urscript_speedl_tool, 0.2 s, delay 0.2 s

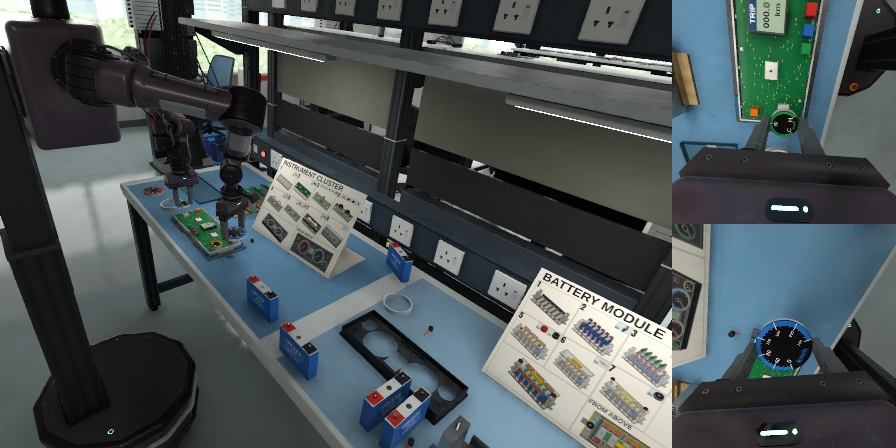R -280 655 1095, 0 100 0, -37 0 -93, 79. L -523 682 1325, -1 100 0, -76 -1 -65, 39. Base. Camera 764, 4 48 88, 100 -9 0

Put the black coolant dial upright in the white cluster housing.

speedl(in_tool([-0.001, 0.001, 0.001, -0.02, 0.01, 0.00]), a=5) # right
rq_move(95) # right
speedl(in_tool([0.002, 0.002, 0.004, 0.00, 0.00, 0.00]), a=5) # left
rq_move(188) # left
set_base([0.000, 0.000, 0.00])
